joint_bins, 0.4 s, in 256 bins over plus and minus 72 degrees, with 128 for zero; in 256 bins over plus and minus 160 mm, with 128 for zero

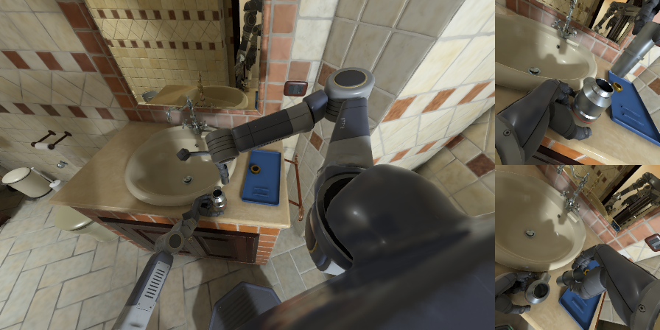R joints 46 102 -102 115 58 -79 101, 479 -196 205, 0 0 -100, 91 -42 0, 25, tips 15 27 124, 24 65 125, 6 68 125, -10 43 56, -22 42 51. L joints 28 18 -72 76 58 -21 25, 459 -136 27, -11 -86 -50, -99 13 0, 48, tips 15 -3 124, 15 -90 126, 7 -43 74, -10 -40 66, -21 -39 59. Torso joints 709. Base. Head -35 48. Camera 99 -46 670, 55 -38 -75, -57 -82 0

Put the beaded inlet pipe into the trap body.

113 127 129 131 130 117 142 27 128 128 128 128 128 128 128 128 128 128 128 128 128 128 128 128 128 128 128 128 128 128 129 128 128 128 128 128 128 128 128 128 128 128 128 128 128 128 129 128 128 128 128 128
